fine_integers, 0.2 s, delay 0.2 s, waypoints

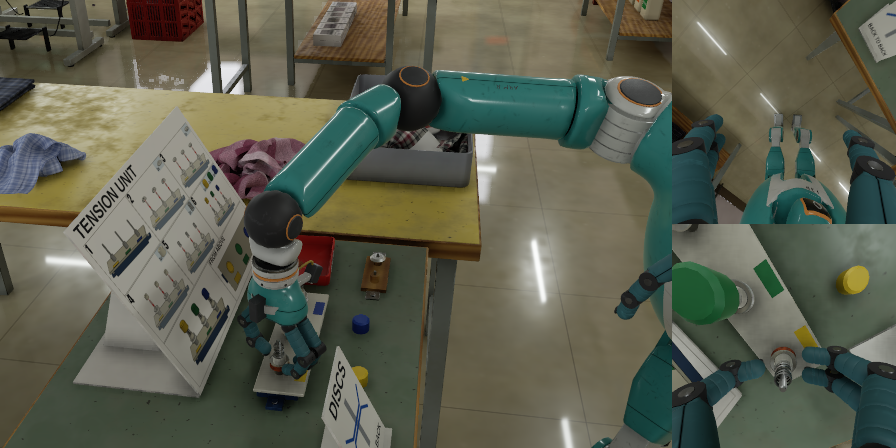R 620 -385 49, 0 0 -100, -22 98 0, 35, tips 0 -27 129, 12 25 131, -12 25 131. L 435 63 284, 0 0 -100, 0 -100 0, 126, tips 0 75 145, 12 -74 147, -12 -74 147. Camera 1033 243 734, -54 -66 -52, -77 63 0
62018,-38457,4949,-3473,31201,-66,3506,0,-2699,12940,1152,2526,13080,-1151,2509,13099,43518,6311,28364,31415,20,5,12610,0,7514,14545,1151,-7405,14655,-1151,-7405,14655

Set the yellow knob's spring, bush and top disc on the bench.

61992,-38476,4986,-3470,31198,-67,2098,0,-1993,12945,1152,1677,13088,-1151,1698,13099,43497,6286,28378,31414,56,8,12610,0,7514,14545,1152,-7405,14655,-1152,-7405,14655
